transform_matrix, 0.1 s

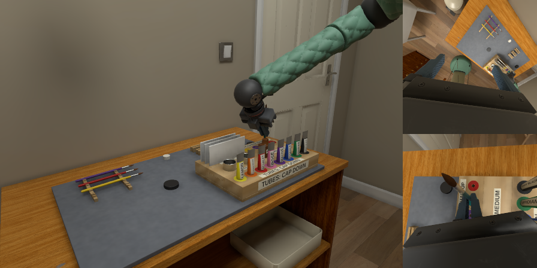R 538 -608 108, -13 -61 -78, -98 21 0, 7. L 840 -36 624, 0 0 -100, 0 -100 0, 110. Camera 327 302 403, 44 -84 -31, -89 -45 -3
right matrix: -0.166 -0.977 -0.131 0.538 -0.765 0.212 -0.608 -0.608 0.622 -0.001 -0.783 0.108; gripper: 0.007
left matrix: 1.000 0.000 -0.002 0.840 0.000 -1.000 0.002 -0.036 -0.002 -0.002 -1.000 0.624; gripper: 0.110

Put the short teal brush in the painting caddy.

right matrix: -0.171 -0.977 -0.126 0.538 -0.763 0.212 -0.611 -0.608 0.623 -0.008 -0.782 0.108; gripper: 0.020
left matrix: 1.000 0.000 -0.002 0.840 0.000 -1.000 0.002 -0.036 -0.002 -0.002 -1.000 0.625
